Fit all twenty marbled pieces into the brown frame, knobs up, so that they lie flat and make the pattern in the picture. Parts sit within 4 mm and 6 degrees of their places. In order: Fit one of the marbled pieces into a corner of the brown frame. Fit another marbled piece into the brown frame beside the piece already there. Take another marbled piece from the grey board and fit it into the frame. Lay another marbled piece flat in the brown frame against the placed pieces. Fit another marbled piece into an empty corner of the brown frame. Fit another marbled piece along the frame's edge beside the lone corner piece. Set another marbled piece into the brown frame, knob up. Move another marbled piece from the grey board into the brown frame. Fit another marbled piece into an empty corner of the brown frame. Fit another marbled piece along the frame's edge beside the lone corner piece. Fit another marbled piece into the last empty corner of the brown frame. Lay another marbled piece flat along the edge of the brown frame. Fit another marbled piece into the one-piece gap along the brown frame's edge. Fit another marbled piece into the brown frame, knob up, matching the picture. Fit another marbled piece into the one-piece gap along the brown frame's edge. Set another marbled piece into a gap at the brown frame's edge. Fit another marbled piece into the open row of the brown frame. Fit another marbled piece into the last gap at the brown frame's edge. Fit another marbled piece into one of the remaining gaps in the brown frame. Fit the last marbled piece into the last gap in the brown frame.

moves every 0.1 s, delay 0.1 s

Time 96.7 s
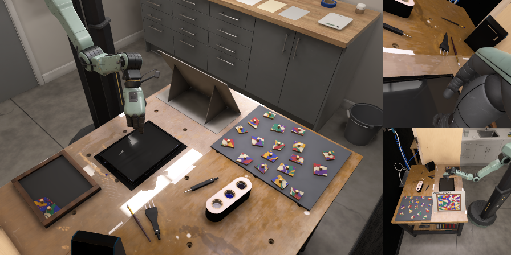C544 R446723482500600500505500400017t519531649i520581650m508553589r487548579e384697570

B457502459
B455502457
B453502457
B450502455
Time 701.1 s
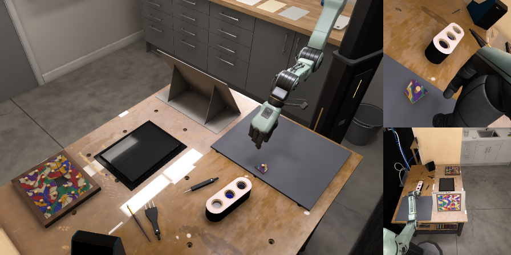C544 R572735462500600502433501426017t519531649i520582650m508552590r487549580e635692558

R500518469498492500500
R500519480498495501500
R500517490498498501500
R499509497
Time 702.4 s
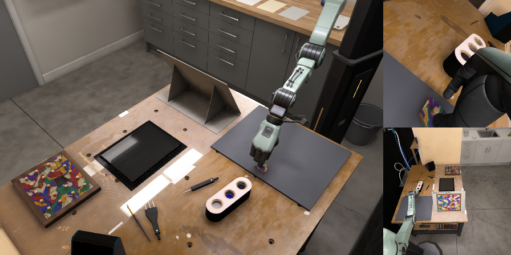C544 R573746452500600500440500420016t519531649i520581650m508552590r487549580e632684552

R500510499t500505500i501494500
R500507500t500504500i500494500
R500504500t500504500i500494500
R500502500t500504500i501494500
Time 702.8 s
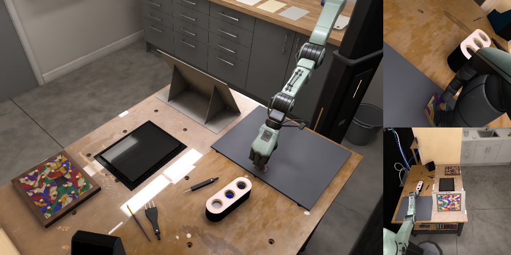C544 R573750452500600500440500420006t520537649i521573650m508552590r487549580e632684551

Rt500505500i501494500
Rt500505500i501494500
Rt500501499i500498499
Rt500502499i500497499m500500498r500500499
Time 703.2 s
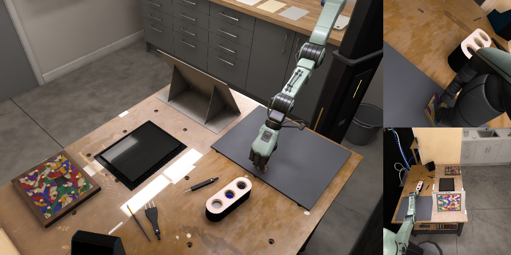C544 R573750451500600500440500420001t520541649i522568651m508552590r487549580e632684551

R500499500r500500498
R500494500i500498499m500500497r500500497
R500488500
R500481500
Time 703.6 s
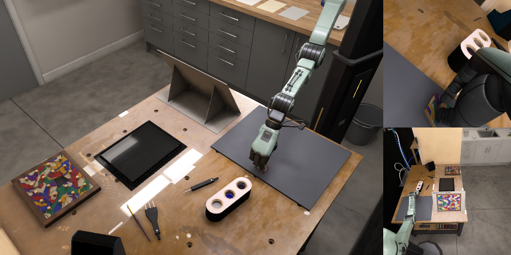C544 R573748451500600500440500420001t520540649i522568651m508553587r487549577e632684551

R500478501
R500485501
hold
hold
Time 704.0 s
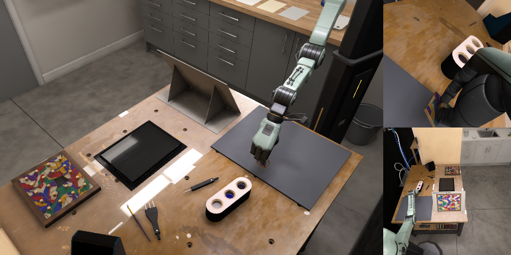C544 R573741452500600500440500420001t520540649i522568650m508553586r487549577e633685552

hold
hold
hold
R501500500
R501500499
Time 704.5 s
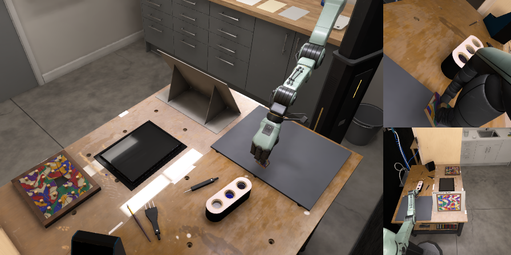C544 R573741452500600500440500420001t520540649i522568650m508553586r487549577e633684552

hold
hold
hold
R501493508
R502487516500501500500
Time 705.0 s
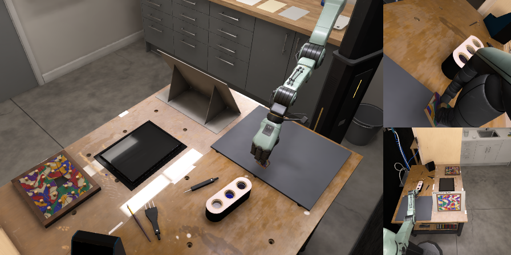C544 R573741452500600500440500420001t520540649i522568650m508553586r487549577e633686553

R502485525500502500500
R501484533500502500500
R501484540500502500500
R500485544501503499500
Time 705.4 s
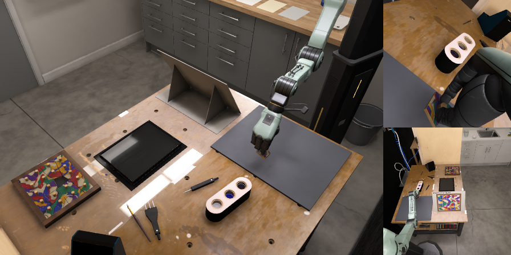C544 R573734464499600499438499422001t520540649i522568650m508553586r487549577e636696563

R499485549501503499500
R498484556501503499500
R497484561501504499500
R494484563501504499500
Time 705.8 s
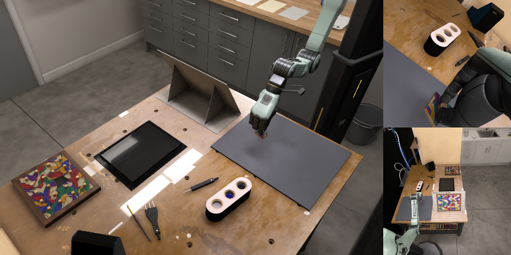C544 R573727487499600499434499425001t520540649i522568650m508553586r487549577e640706577

R491486563502504499500
R489488562502504499500
R486489562502504499500
R483490562501504499500
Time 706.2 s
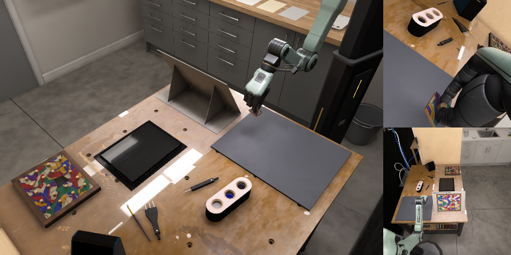C544 R569721515500600499429499429001t520540649i522568650m508553586r487549577e641712590

R479492562501504500500
R476494561501505500500
R474495559501505499500
R471498558501504499500
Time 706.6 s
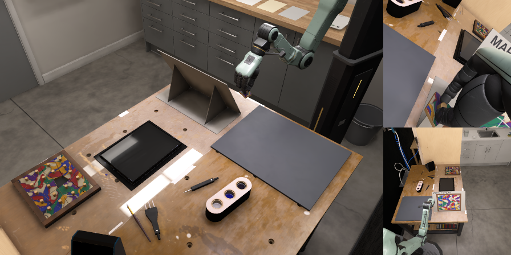C544 R560717542499600499425499434001t520540649i522568650m508553586r487549577e638713600

R469499557501505500500
R468500557501505500500
R468501556501505500500
R468501555501505500500
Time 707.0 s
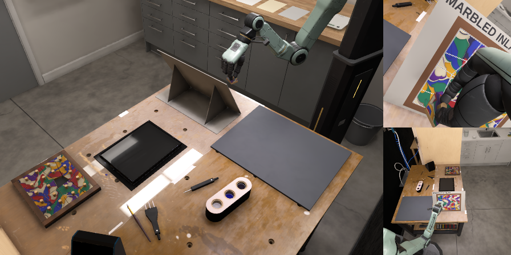C544 R546717567500600499420499440001t520540649i522568650m508553586r487549577e632712609

R468502555501505500500
R469503556501505500500
R470504556501505501500
R471503557501504501500
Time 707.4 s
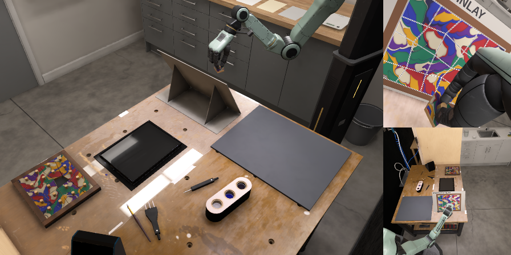C544 R532719593501600499416500446001t520540649i522568650m508553586r487549577e624709618

R472504557501504501500
R474504557500505501500
R475504559500505501500
R477505559501505500500
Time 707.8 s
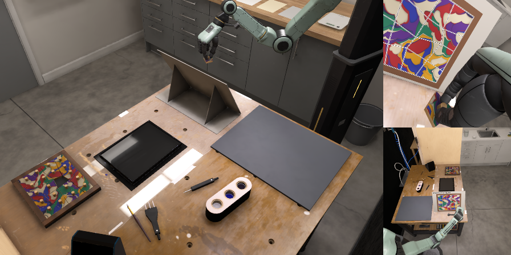C544 R519721618500600499413500451001t520540649i522568650m508553586r487549577e617704629

R479505560501505500500
R482505561501505501500
R484504557501505501500
R488503545501504501500
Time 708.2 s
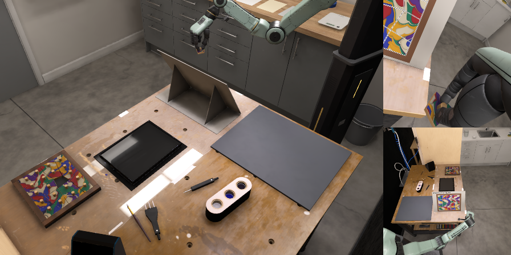C544 R510723646501600499409500458001t520540649i522568650m508553586r487549577e611696640

R493502530501503501500
R497501514
hold
hold
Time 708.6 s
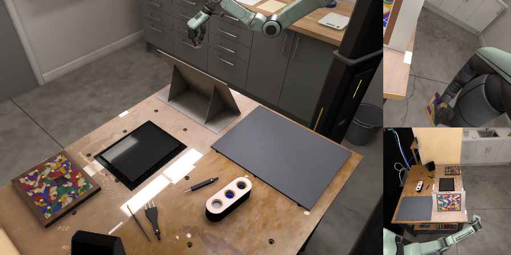C544 R507724657500600500408500461001t520540649i522568650m508553586r487549577e609694644

hold
hold
hold
hold
R500500499
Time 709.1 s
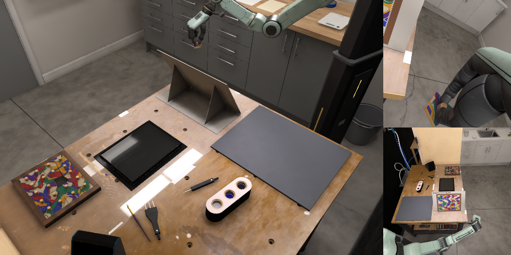C544 R507724657500600500408500461001t520540649i522568650m508553586r487549577e609694644

hold
hold
hold
B502500501
B508500504
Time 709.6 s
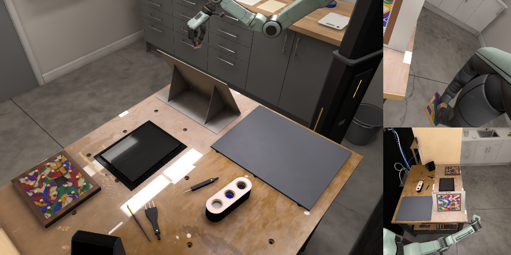C544 R507724657500600500408500461001t520540649i522568650m508553586r487549577e609694644

R499500501 B515500507
B522500509
B529500512
B536500515
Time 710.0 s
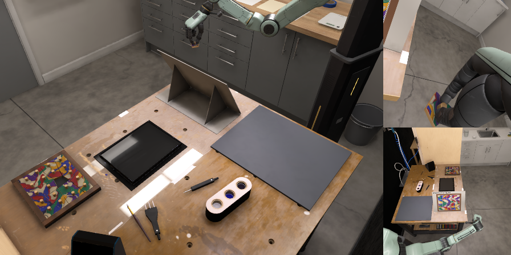C544 R502724659500600500409500459001t520540649i522568650m508553586r487549577e603694650

B542501517
B547501520
B551501520
R499501500 B554501521
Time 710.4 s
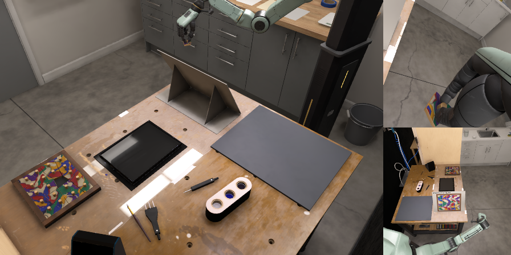C544 R489724666500600500411500454001t520540649i522568650m508553586r487549577e590694663

B557501523
B560501524
R500500500 B562501525
B562502525
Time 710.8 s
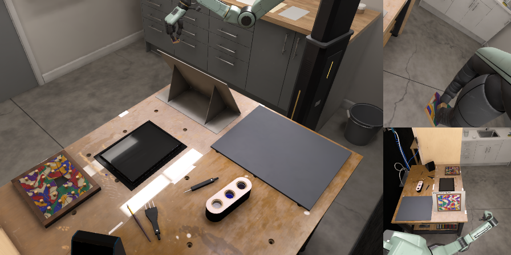C544 R471724674500600500415500448001t520540649i522568650m508553586r487549577e571694678

B561502525
B560501523
B559501522
B556501523
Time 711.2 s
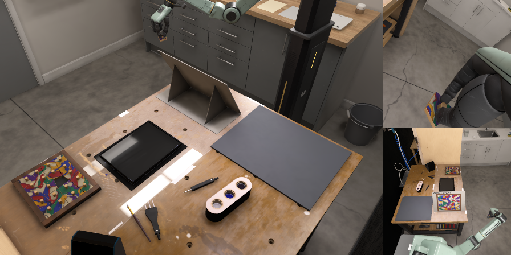C544 R451724680500600500419500441001t520540649i522568650m508553586r487549577e551694692

B552501521
B547501519
R501499500 B542501517
B537501514
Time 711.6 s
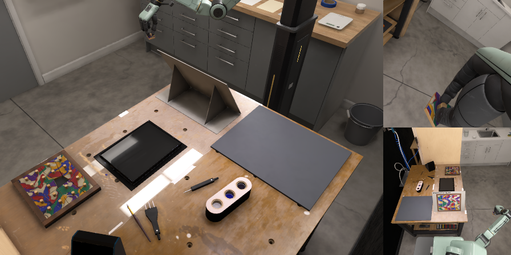C544 R435724684500600500423500436001t520540649i522568650m508553586r487549577e534694702

B531501511
B524501509
B517500506
B510500503
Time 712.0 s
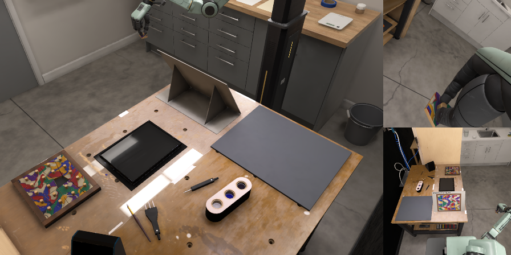C544 R425724686500600500425500433001t520540649i522568650m508553586r487549577e525694707

hold
B502500502
B504500505
B508500508
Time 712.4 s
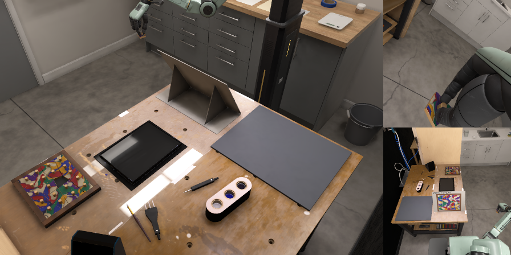C544 R424724687500600500426500433001t520540649i522568650m508553586r487549577e524694708

B511500510
B514500512
B517501515
B520501517
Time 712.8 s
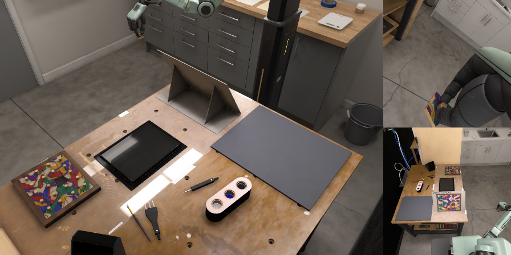C544 R420724684500600500428500431001t520540649i522568650m508553586r487549577e519694708

B522501518
B525501520
R500500500 B529501523
R500500499 B531501525
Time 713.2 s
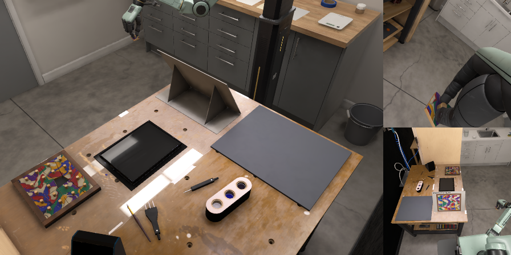C544 R413724678500600500433500426001t520540649i522568650m508553586r487549577e509694709

B533501528
B536501531
B539501533
B541502535
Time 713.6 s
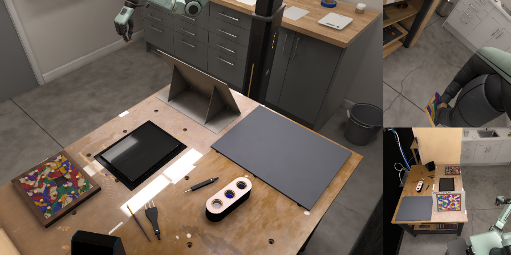C544 R403724669500600500440500420001t520540649i522568650m508553586r487549577e495694709

B543502538
B546502538
B548502540
B550502542
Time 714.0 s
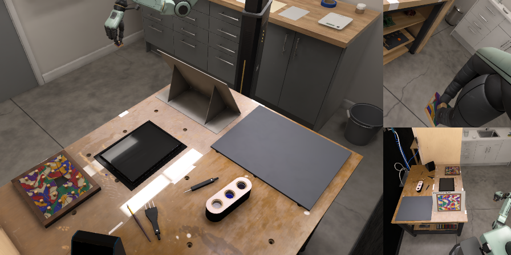C544 R391724656500600500450500413001t520540649i522568650m508553586r487549577e478694707

B552502544
B553502546
B555503548
R500500499 B557503550
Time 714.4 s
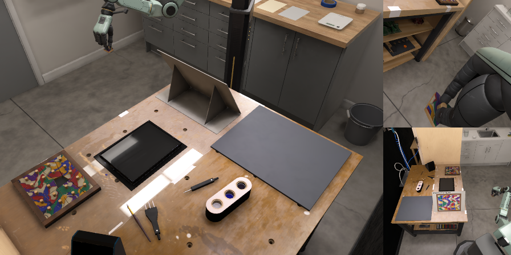C544 R379724640500600500463500407001t520540649i522568650m508553586r487549577e458694702

B559503549
B560503550
B561503552
B562503554
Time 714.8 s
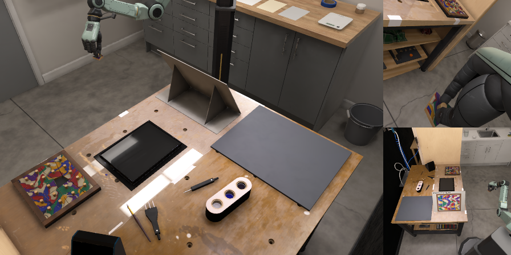C544 R369724619500600500478500402001t520540649i522568650m508553586r487549577e436694694

B563504555
B564504555
B565504554
B565504555
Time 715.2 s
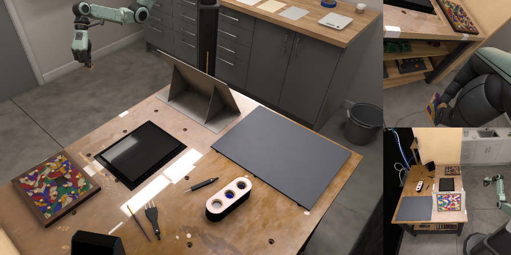C544 R363724595500600500496500400001t520540649i522568650m508553586r487549577e415694680

B565504555
B566504555
B567504556
B567504555
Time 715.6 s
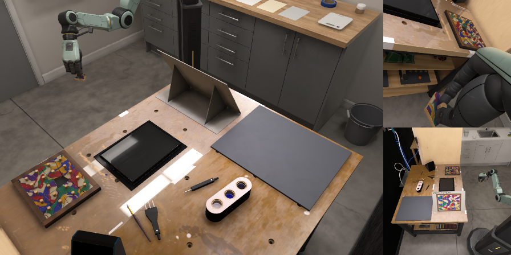C544 R360724570500600500514500401001t520540649i522568650m508553586r487549577e396694663

B566504555
B566504555
R502500500 B566504554
B565503553
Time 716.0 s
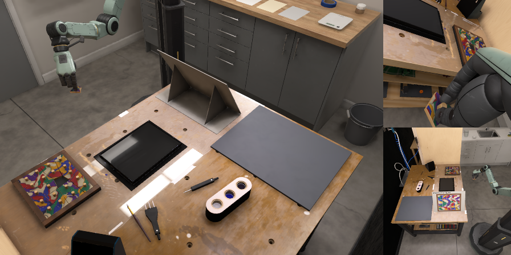C544 R362724544500600500532500405001t520540649i522568650m508553586r487549577e381694642

B564503552
B564503553
B563503553
B562503552
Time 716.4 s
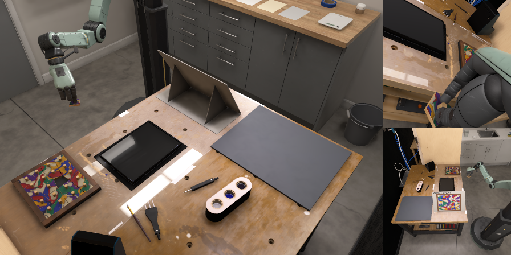C544 R368724520500600500548500412001t520540649i522568650m508553586r487549577e370694620

B561503551
R500500500 B559503549
B558503548
B557503547
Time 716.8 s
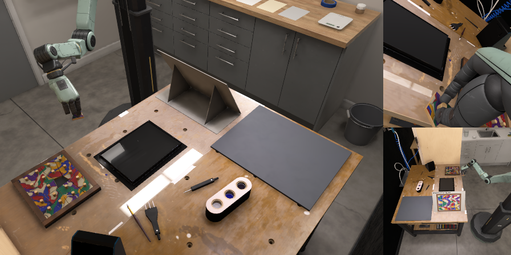C544 R378724499500600500562500421001t520540649i522568650m508553586r487549577e363694598

B555502545
B553502543
B552502544
B550502542
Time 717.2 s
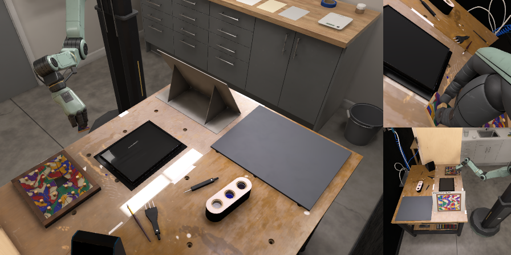C544 R389724481500600500573500431001t520540649i522568650m508553586r487549577e360694577

B547502540
B545502538
B543502535
B541501533
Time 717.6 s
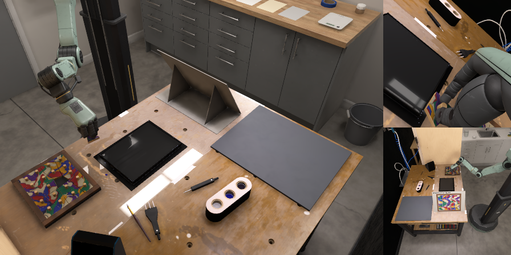C544 R402724467500600500581500441001t520540649i522568650m508553586r487549577e360694559

B539501531
R499499500 B536501530
B533501528
B531501525
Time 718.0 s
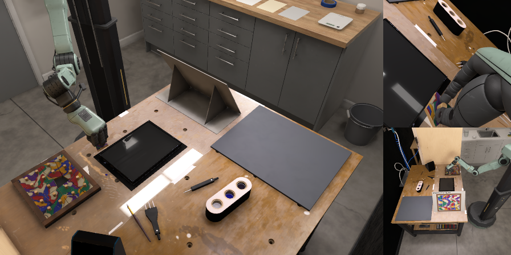C544 R412724457500600500587500450001t520540649i522568650m508553586r487549577e361694545

B528501522
B525500520
B523500518
R499500500 B520500517
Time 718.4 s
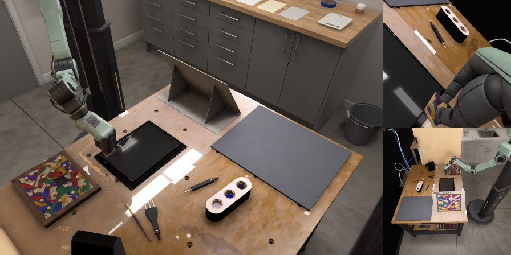C544 R420724451500600500590500456001t520540649i522568650m508553586r487549577e363694535

B516500514
B514500512
B511500511
B508500509
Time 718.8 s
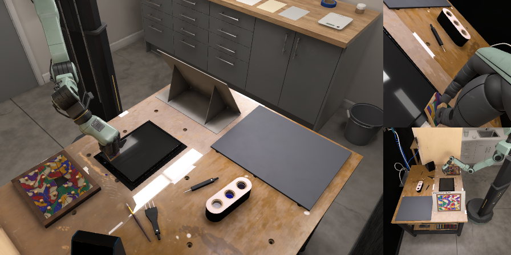C544 R424724447500600500592500460001t520540649i522568650m508553586r487549577e364694529

B505500506
R500499501
hold
hold
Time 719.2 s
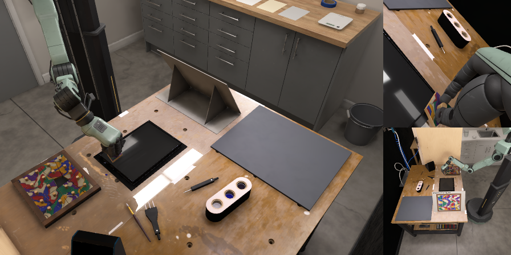C544 R426724446500600500592500461001t520540649i522568650m508553586r487549577e364694528

hold
hold
hold
R487501495
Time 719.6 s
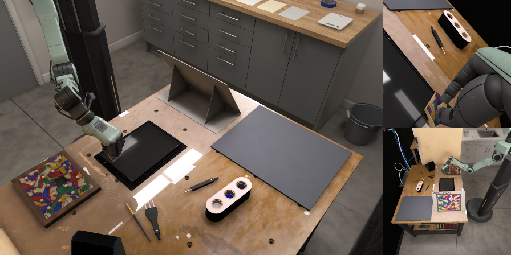C544 R426724446500600500592500461001t520540649i522568650m508553586r487549577e364694528

R472503490
R457506485
R445509482500501500500
R440511483
